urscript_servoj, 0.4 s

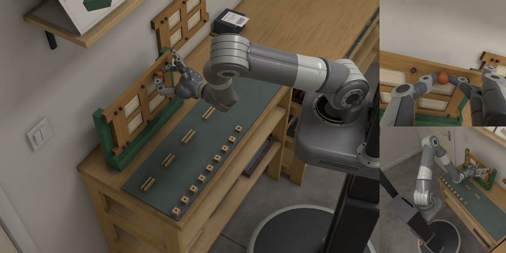R joints -32 58 -35 129 47 -84 130, 690 -100 274, 94 -31 -14, -28 -94 19, 22, tips 0 -23 175, 30 102 174, 0 21 177, -30 96 176. Torso joints 954. Base. Camera 113 1133 1505, 24 -62 -75, -95 -31 -5
servoj([-0.5621, 1.0106, -0.6044, 2.2551, 0.8221, -1.4611, 2.2761])
rq_move(219)
set_thumb([0.000, -0.023, 0.175])
set_index([0.030, 0.102, 0.174])
set_middle([0.000, 0.021, 0.177])
set_ring([-0.030, 0.096, 0.176])
set_torso([0.954])
set_base([0.000, 0.000, 0.0000])

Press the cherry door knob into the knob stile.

servoj([-0.5517, 1.0121, -0.6082, 2.2307, 0.8037, -1.4381, 2.2633])
rq_move(244)
set_thumb([0.000, -0.005, 0.168])
set_index([0.030, 0.108, 0.170])
set_middle([0.000, -0.006, 0.165])
